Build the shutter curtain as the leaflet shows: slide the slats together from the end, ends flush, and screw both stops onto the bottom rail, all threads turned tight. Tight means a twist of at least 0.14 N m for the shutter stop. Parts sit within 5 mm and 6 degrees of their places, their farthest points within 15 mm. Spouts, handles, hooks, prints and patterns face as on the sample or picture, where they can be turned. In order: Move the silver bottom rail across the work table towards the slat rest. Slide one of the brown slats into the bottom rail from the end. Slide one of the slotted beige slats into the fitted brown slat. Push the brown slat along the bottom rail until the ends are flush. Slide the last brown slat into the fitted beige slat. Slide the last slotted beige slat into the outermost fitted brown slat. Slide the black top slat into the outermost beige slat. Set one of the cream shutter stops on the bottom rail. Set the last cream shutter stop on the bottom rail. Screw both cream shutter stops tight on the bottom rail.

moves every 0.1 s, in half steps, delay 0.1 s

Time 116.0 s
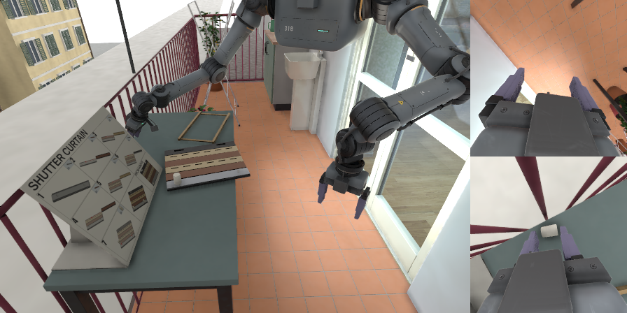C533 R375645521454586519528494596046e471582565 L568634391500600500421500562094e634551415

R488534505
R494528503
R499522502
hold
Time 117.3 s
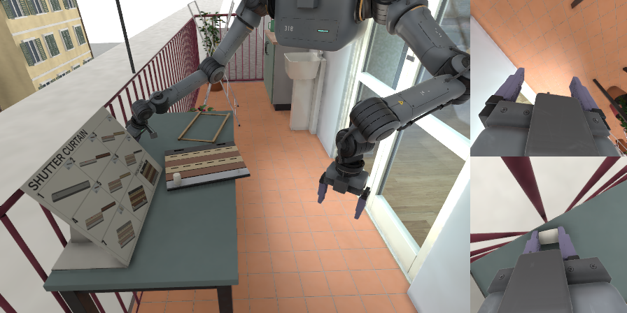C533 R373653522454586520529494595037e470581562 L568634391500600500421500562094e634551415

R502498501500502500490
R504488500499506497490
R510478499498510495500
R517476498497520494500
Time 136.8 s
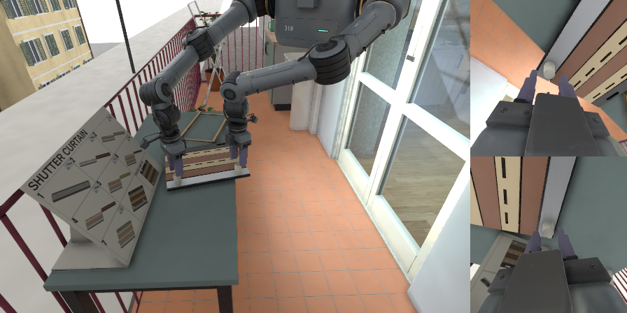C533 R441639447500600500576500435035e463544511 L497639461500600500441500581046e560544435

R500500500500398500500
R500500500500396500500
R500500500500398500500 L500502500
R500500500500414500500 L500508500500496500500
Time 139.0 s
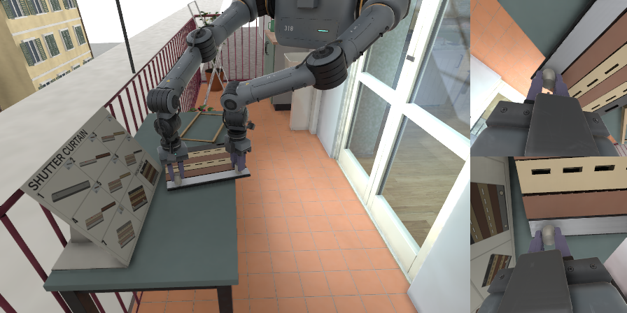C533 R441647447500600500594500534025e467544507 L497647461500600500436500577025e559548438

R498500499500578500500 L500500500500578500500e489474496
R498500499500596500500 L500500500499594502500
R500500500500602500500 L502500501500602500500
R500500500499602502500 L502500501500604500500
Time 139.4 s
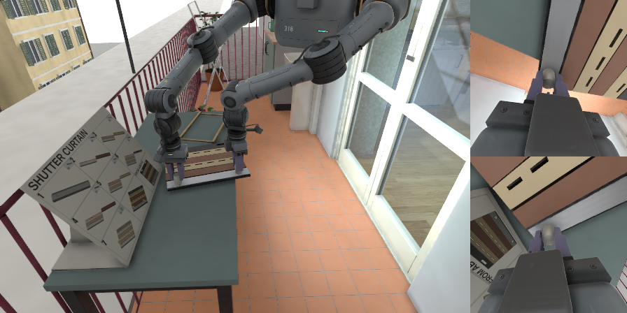C533 R441647447500600500596500472025e468546507 L496647461500600500493500600025e556542438

R500500500499602502500 L502500501500602500500e482464504
R498500499500604500500 L500500500500602500500
R498500499500604500500 L500500500500604500500e488476505
R500500500499602502500 L502500501500604500500e495488502
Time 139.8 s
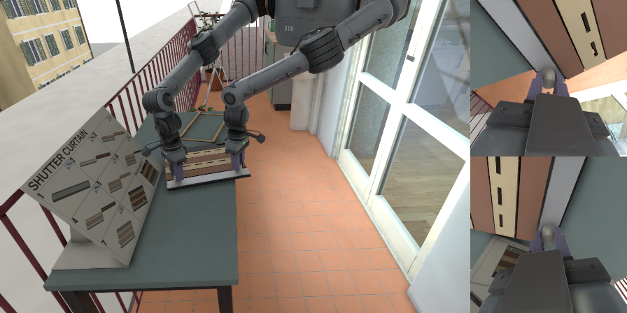C533 R441647447500600500557500418025e469547508 L496647461500600500558500581025e554536438

R499500502500602500500 L502500501500602500500e497494501
R498500499500604500500 L500500500500602500500e500500500
R499500497500604500500 L500500500500604500500e500502500
R500500500500602500500 L500500500500604500500e503504499
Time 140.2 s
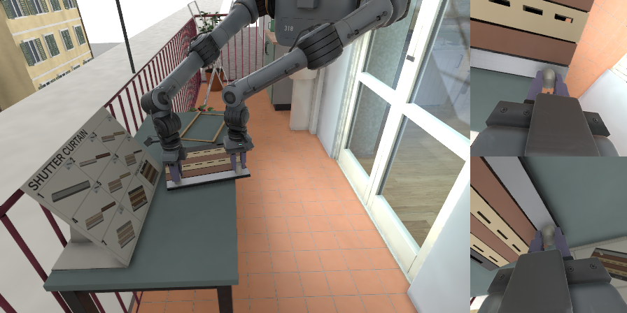C533 R441647447500600500472500404025e468550509 L497647461500600500600500507025e553535438

R500500500500602500500 L500500500500604500500e503502499
R500500500500604500500 L500500500499604502500e501498498
R500500500500604500500 L498500499499604502500e497498501
R500500500500602500500 L497500501500602500500e502500501
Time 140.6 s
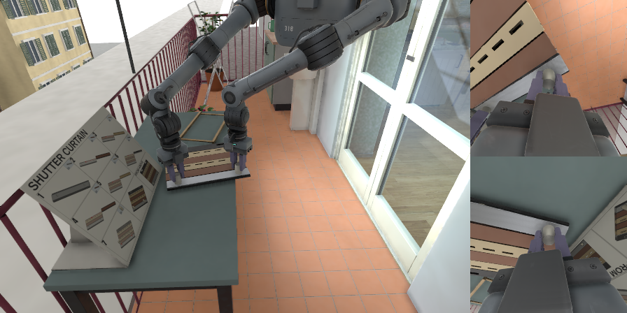C533 R441647447500600500412500452025e468552511 L497647461500600500575500433025e553535438

R502500501500602500500 L497500501500602500500
R503500499500604500500 L498500499500604500500e494484503
R503500499500604500500 L498500499502604501500e495490502
R503500499500602500500 L498500499502602501500e500496500
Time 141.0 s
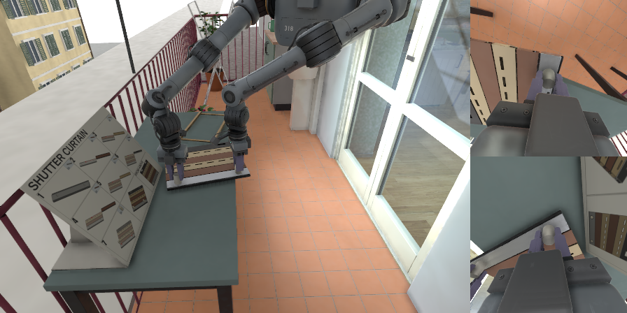C533 R441647447500600500404500529025e468555513 L497647461501600500505500400025e552533439

R503500499500602500500 L498500499502602501500e500498500
R503500499500604500500 L497500501499604502500e501502498
R503500499500602500500 L497500501500604500500e499502502
R503500499500602500500 L497500501502604501500e500498500
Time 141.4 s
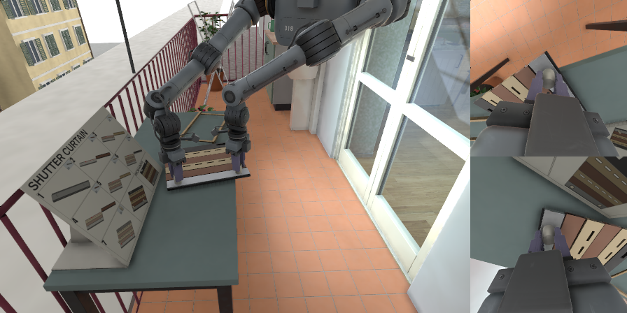C533 R441647447500600500453500588025e469559516 L497647461500600500433500426025e551533439

R503500499498602499500e514526512 L498500499502604501500e501498498
R503500499498600499500 L498500499500600500500
R503500499500586500500 L499500502500586500500
R503500499500566500500 L499500502500566500500
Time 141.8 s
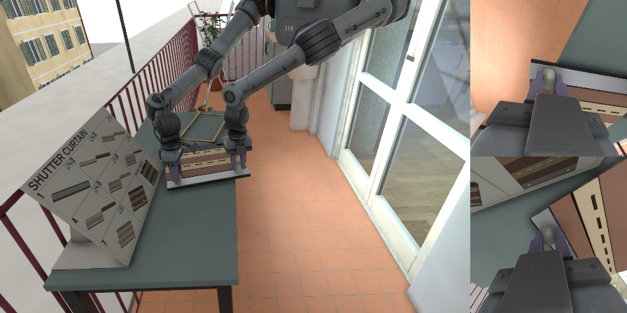C533 R441647448500600500527500596025e472564518 L497647461500600500400500493025e550530440

R504500497500536500500 L501500498500536500500
R501500498 L501500498500512500500
hold
R500500500500500500500
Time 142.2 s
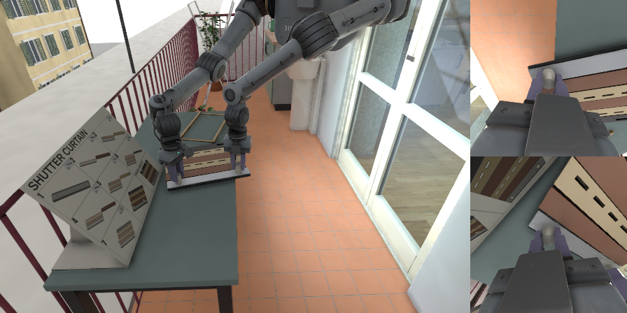C533 R441647447500600500548500588025e473565519 L497647461500600500401500516025e549528441

hold
R500500500500500500510 L500500500500500500510
hold
hold
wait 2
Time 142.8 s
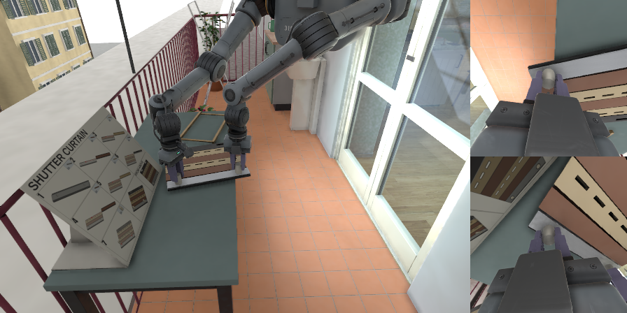C533 R441647447500600500549500587030e473566519 L497647461500600500401500516035e549528441

hold
hold
hold
R500500500500496500500 L500500500500494500500
R500500500500472500500 L500500500500472500500
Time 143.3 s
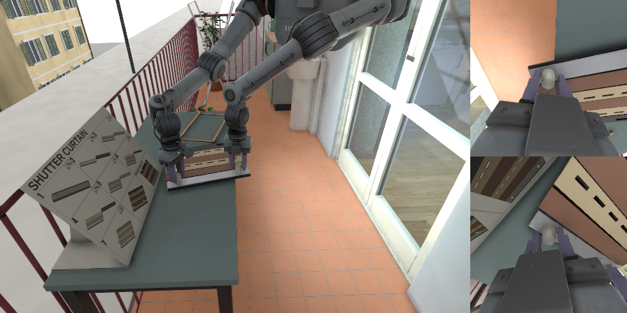C533 R441647447500600500547500588035e473565519 L497647461500600500401500514035e549528441

R500500500500446500500 L500500500500446500500
R500500500500420500500 L498500499500422500500
R500500500500402500500 L500500500500404500500
R500500500501396498500 L500500500500396500500
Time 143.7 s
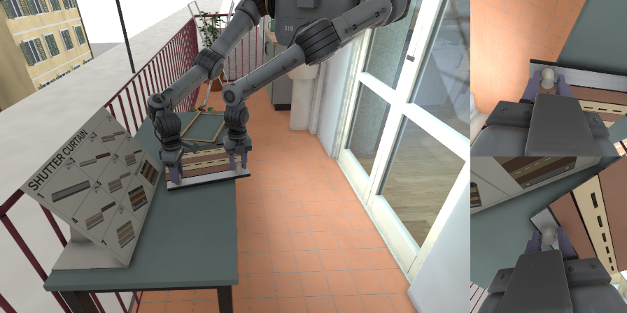C533 R441647447499600500492500600035e471562517 L497647461500600500409500459035e552534439

R502500501501396498500 L500500500500394500500
R500500500500394500500 L500500500500394500500
R500500500500394500500 L500500500500394500500
R500500500500394500500 L500500500500394500500
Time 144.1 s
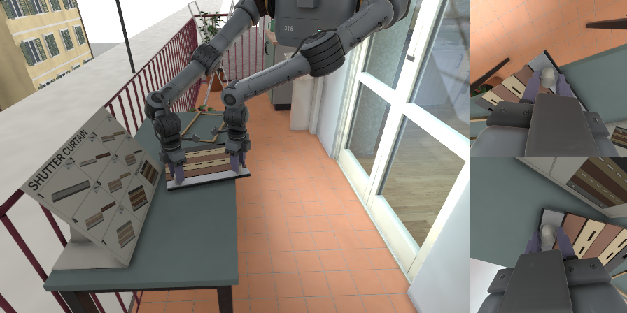C533 R441647447500600500422500563035e469557515 L497647461500600500467500406035e556541438

R498498499500394500500 L500500500500394500500
R499500502500394500500 L501500498500394500500
R500500500500394500500 L500500500500394500500
R500500500500396500500 L500500500500394500500
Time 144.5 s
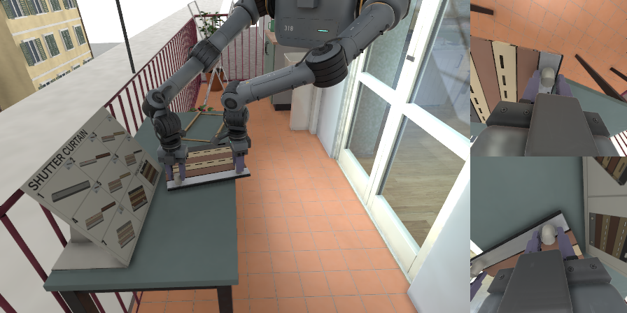C533 R441647447500600500401500487035e468554513 L497647461500600500546500411035e560548438

R501498498500394500500 L500502500500394500500
R500500500502394501500 L500502500500394500500
R500500500500394500500 L500500500500394500500
R500500500500394500500 L500500500500394500500
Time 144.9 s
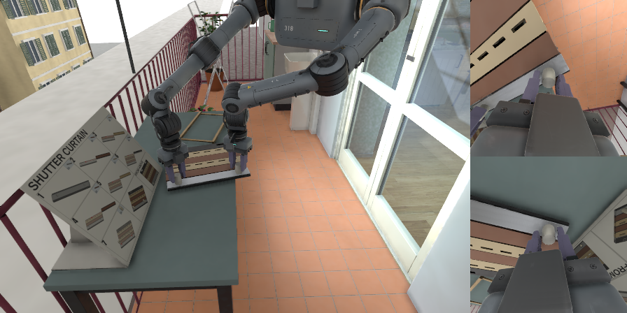C533 R441647447500600500441500419035e468551510 L497647461500600500596500472035e562554439

R500500500500394500500 L500500500500394500500
R500500500500394500500 L500500500500394500500e503512506
R500500500500394500500 L500500500501394498500e500504504
R500498500500394500500 L499500502500394500500e499502502
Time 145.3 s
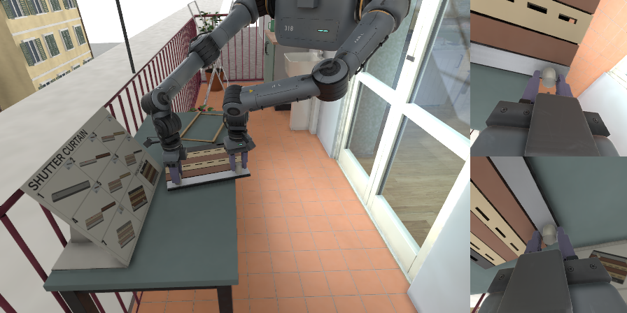C533 R441647447500600500518500402035e468549509 L497647461500600500586500550035e564557441

R501498498500394500500 L499500502500394500500e500500500
R500502500500394500500 L500500500500396500500e499502502
R498500499500394500500 L500500500500394500500e499500502
R500500500500394500500 L500500500500394500500e498496499
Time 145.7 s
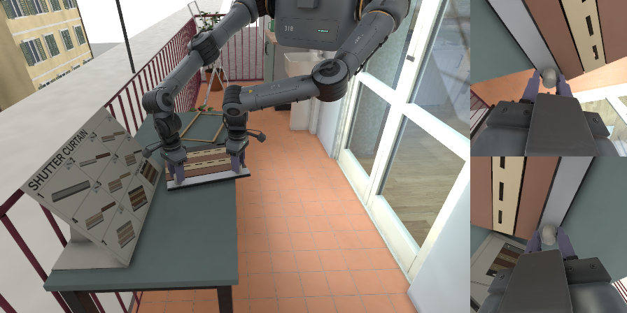C533 R441647447500600500584500445035e468547508 L497647461500600500523500597035e564558441

R500500500500394500500 L498498499500394500500e500498500
R500500500500396500500 L500500500500394500500e500500500
R501498498500398500500 L502502501500396500500
R500500500500412500500 L500500500500412500500
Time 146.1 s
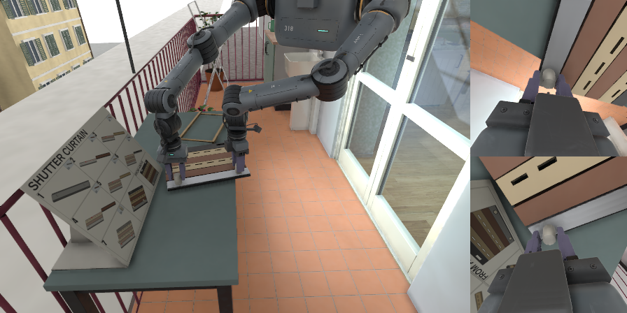C533 R441647447500600500598500522035e468545507 L497647461500600499446500584035e564558441

R500500500500432500500 L500500500500432500500e504510505
R499500502500462500500 L500500500500462500500
hold
hold
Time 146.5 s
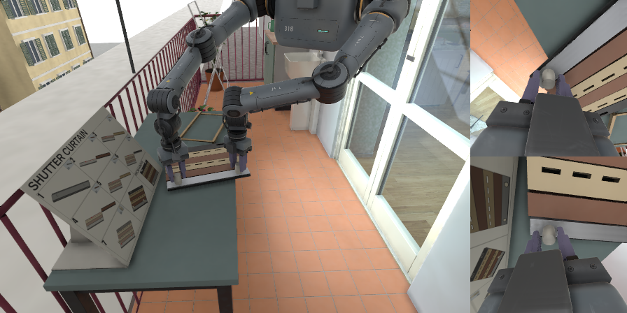C533 R441647447500600500586500552035e467544508 L497647461500600500422501563035e564560442

hold
R500500500500500500480 L500500500500500500480
hold
hold
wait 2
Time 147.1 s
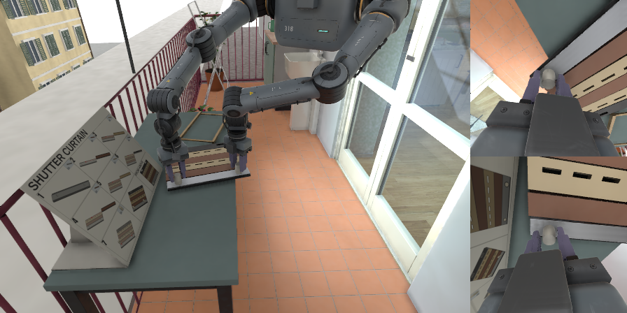C533 R441647447500600500586500552035e467544508 L497647461500600500422501563026e564560442

hold
hold
hold
hold
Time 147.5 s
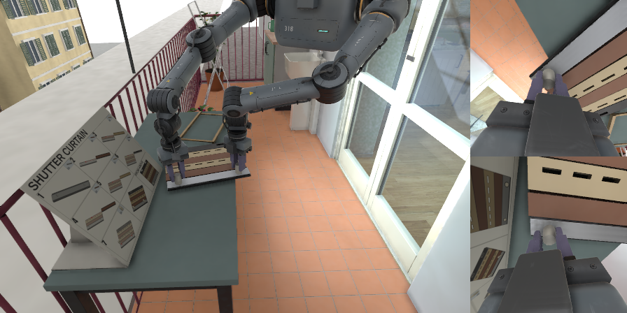C533 R441647447500600500586500552025e467544508 L497647461500600500422501563025e564560442

hold
R500500500500514500500 L500500500502514501500
R500500500500540500500 L500500500502540501500
R498500499500568500500 L500500500500568500500
